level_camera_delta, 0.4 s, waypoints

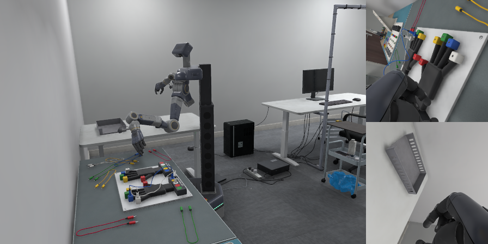R -257 377 2629, -19 76 62, -96 0 -29, 11, tips 15 28 124, 15 65 125, 6 44 74, -10 40 66, -21 39 59. L -282 590 1555, 37 93 0, -1 0 100, 11, tips 15 -28 125, 15 -65 125, 7 -44 74, -10 -40 66, -21 -39 60. Base. Camera 1451, -1 25 97, 100 4 0

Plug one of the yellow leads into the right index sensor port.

R500500500500500500499t500500500i500500500m500500499r500500500l500500500 L424518550496524456499t500500500i500500500m500500500r500500500l500500500 B500500500
